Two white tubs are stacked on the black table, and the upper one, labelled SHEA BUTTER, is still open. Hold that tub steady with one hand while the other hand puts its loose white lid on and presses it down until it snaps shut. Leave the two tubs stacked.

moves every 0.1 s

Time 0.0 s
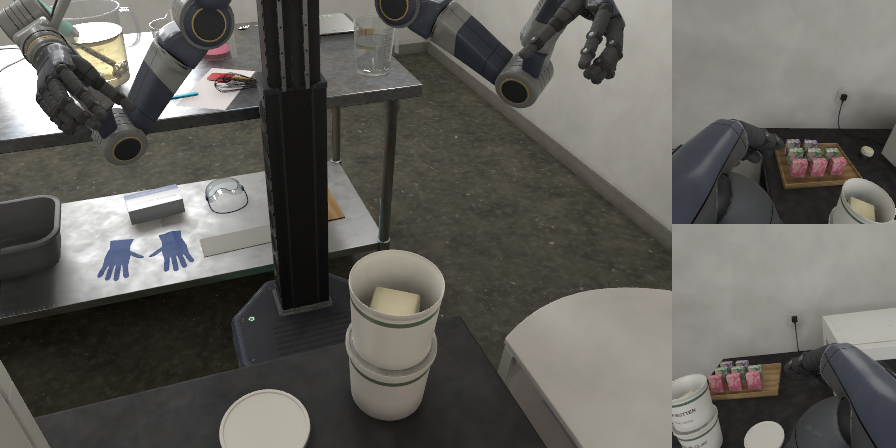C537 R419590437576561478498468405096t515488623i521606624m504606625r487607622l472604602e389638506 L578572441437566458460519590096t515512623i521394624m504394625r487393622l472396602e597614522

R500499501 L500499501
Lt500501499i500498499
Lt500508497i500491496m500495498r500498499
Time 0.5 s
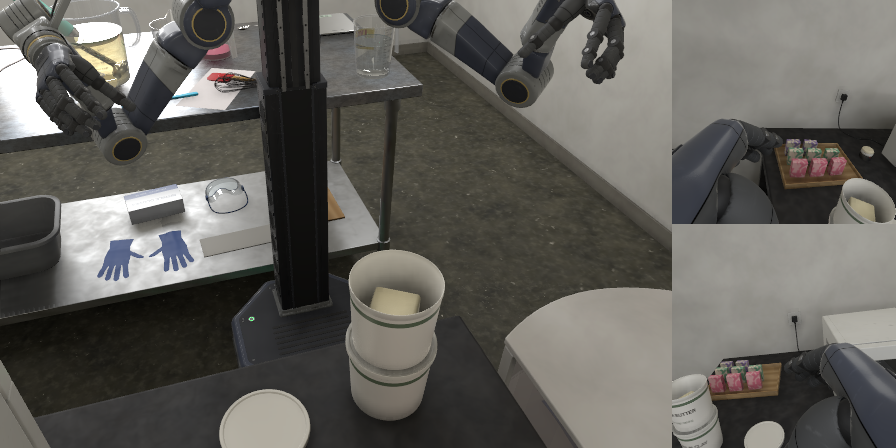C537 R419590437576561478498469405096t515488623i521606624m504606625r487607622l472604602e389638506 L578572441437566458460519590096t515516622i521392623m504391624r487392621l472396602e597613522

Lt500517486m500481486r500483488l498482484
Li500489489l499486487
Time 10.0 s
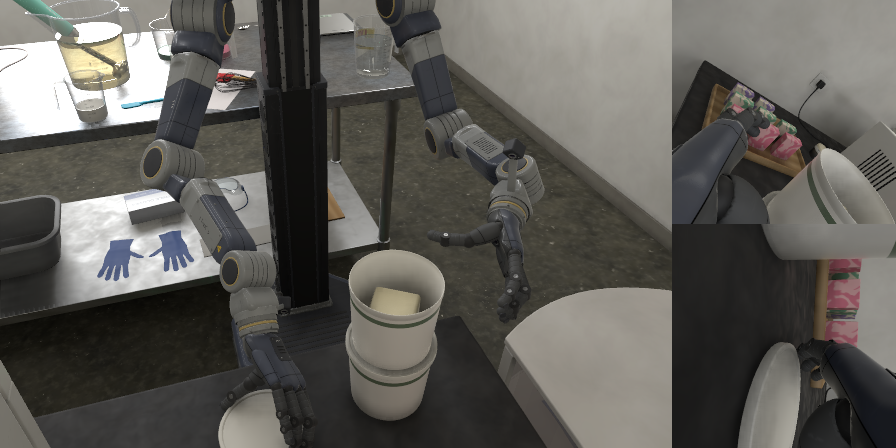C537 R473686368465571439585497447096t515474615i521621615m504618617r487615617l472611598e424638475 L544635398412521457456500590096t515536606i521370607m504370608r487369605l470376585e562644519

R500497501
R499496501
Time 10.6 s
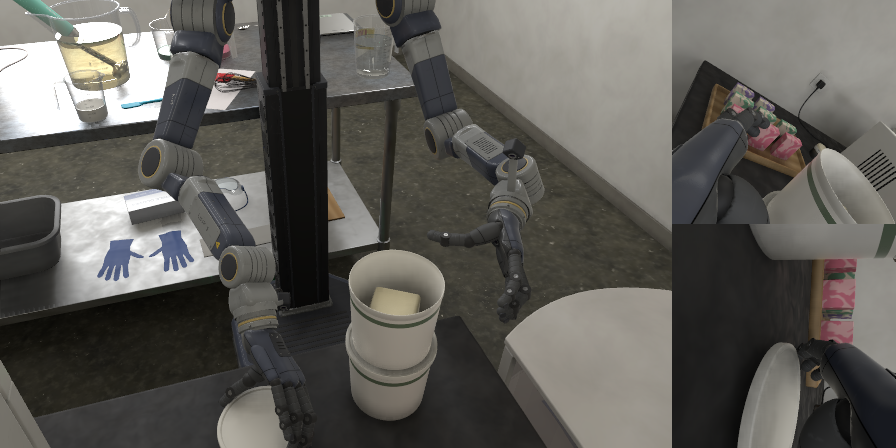C537 R473683368465571439585497447096t515474615i521621615m504618617r487615617l472611598e423637474 L544635398412521457456500590096t515536606i521370607m504370608r487369605l470376585e562644519

R500495502
hold
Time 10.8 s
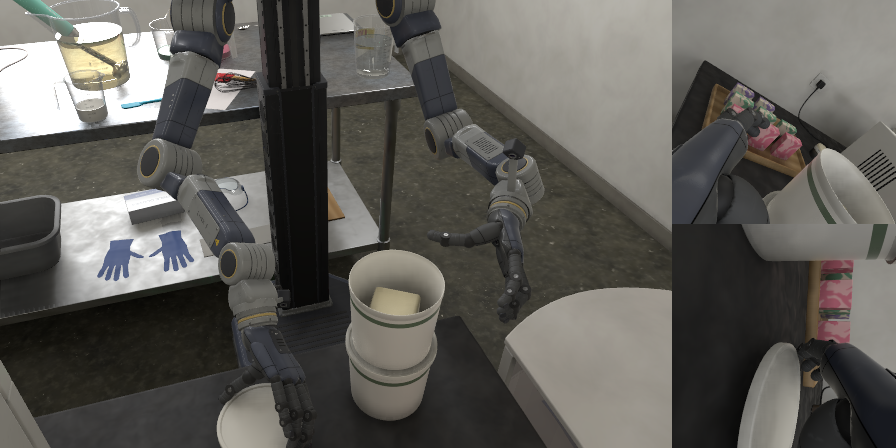C537 R473682368465571439585497447096t515474615i521621615m504618617r487615617l472611598e423637475 L544635398412521457456500590096t515536606i521370607m504370608r487369605l470376585e562644519

hold
R500495501 L492501497
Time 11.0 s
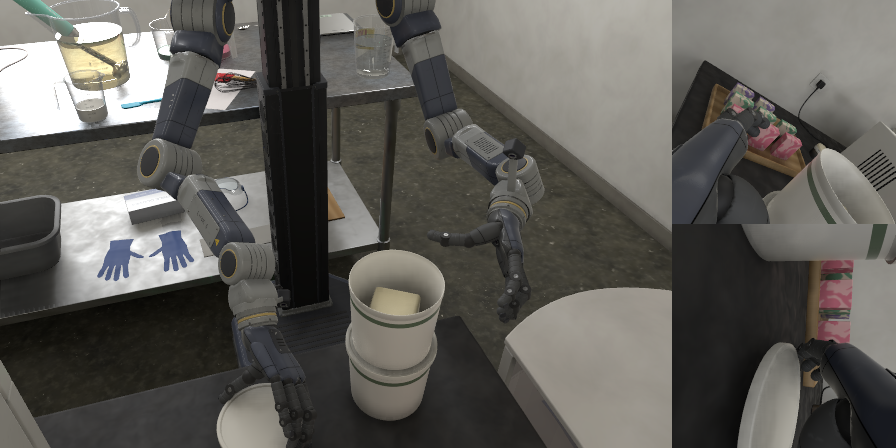C537 R473682368465571439585497447096t515474615i521621615m504618617r487615617l472611598e423637475 L544635398412521457456500590096t515536606i521370607m504370608r487369605l470376585e562644519

R500492501 L483504493
R500488501499499500500 L473507488e495497491
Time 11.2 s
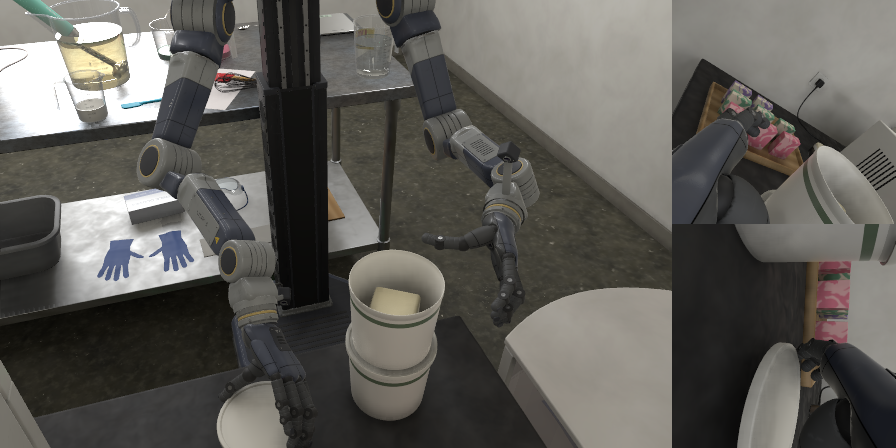C537 R474680368465571439585497447096t515474615i521621615m504618617r487615617l472611598e422637474 L541636396412521457456500590096t515536606i521370607m504370608r487369605l470376585e560643518

R499485501 L467508484
R499482501500499500500 L468508485
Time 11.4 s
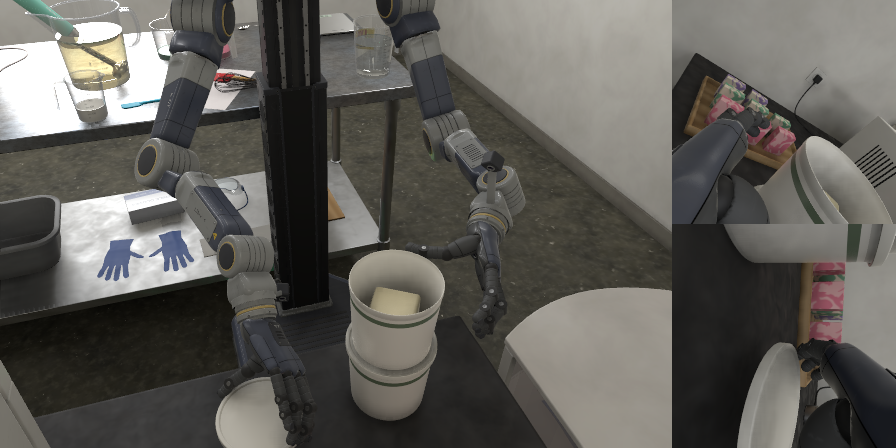C537 R473678368465570438585496448096t515474615i521621615m504618617r487615617l472611598e421637474 L536637394412521457456500590096t515536606i521370607m504370608r487369605l470376585e559643515

R500478501500498500500 L474507488
R500474501500498500500 L481505492
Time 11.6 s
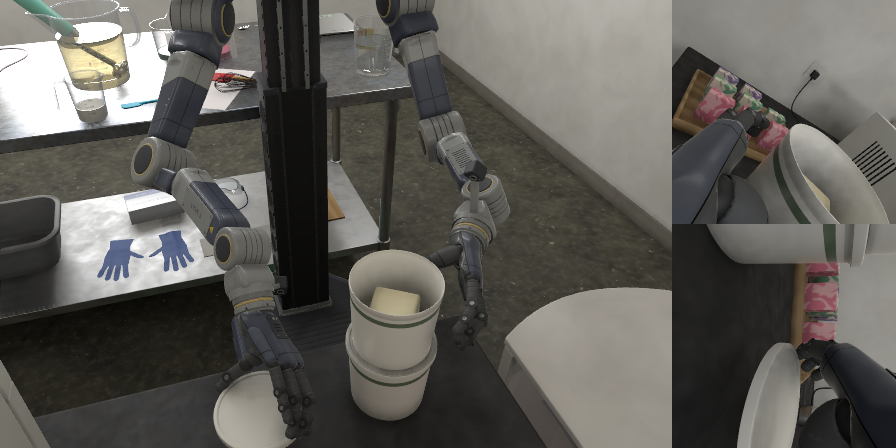C537 R473673368466571438586496449096t515474615i521621615m504618617r487615617l472611598e420636473 L527640390412521457456500590096t515536606i521370607m504370608r487369605l470376585e557642513

R501470501500498500500e492487491 L487502495
R501466502500498500500 L493500498
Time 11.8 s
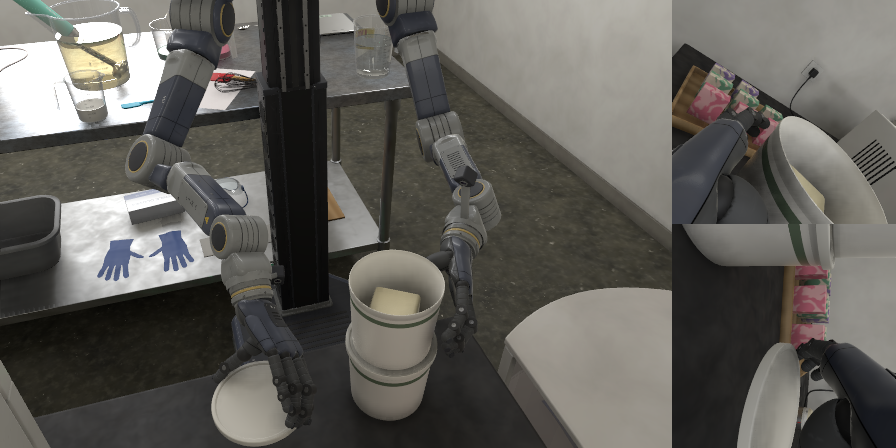C537 R474666368467571437587496451096t515474615i521621615m504618617r487615617l472611598e418633472 L524640388412521457456500590096t515536606i521370607m504370608r487369605l470376585e555641512

R500463501500498500500 Lt500497504i500505505m500504504r500504504l501504505
R500463501500497500500 L500500502t500496505i500506505m500505505r500505504
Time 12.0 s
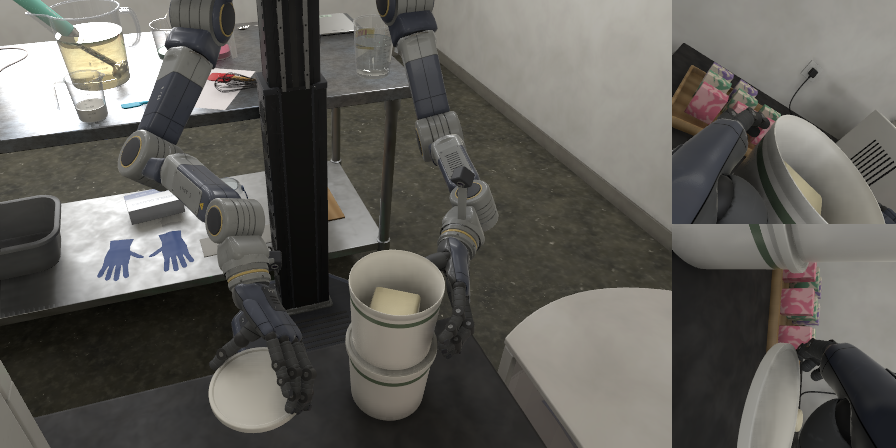C537 R474658368468571437588496452096t515474615i521621615m504618617r487615617l472611598e416631470 L524640388412521457456500590096t515535607i521371608m504370609r487370605l470377586e555641511

R500462501500497500500 Lt500492506i500510507m500509507r500509507l502505505
R500462502500498500500 Lt500496503i500507505m500506504r500505504l501505505
